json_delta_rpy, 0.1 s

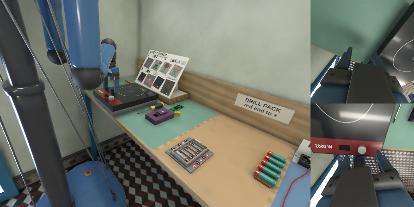R 241 -9 993, 0 -1 -100, 26 -97 0, 79. L 359 270 973, 0 0 -100, 26 -96 0, 60. Base. Camera -108 -770 1295, 61 66 -43, 76 -65 7

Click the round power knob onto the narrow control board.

{"right": {"position": {"x": 0.0, "y": 0.9, "z": 0.9}}}
